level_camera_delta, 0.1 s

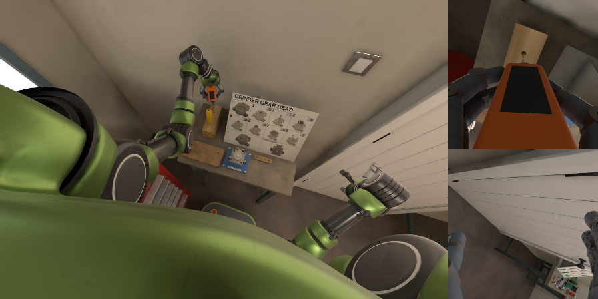R 544 675 169, 60 64 48, 50 -77 41, 126, tips 0 -75 146, 12 74 147, -12 74 147. L -64 704 623, 0 100 1, 100 0 0, 35, tips 0 27 143, 12 -26 145, -12 -25 145. Base. Head 20 66. Camera 918, 0 91 41, 100 0 0

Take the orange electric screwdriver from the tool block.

R500500500i500500500m500500500 L509459482500501501485t500468486i500525491m500525492 B500500500
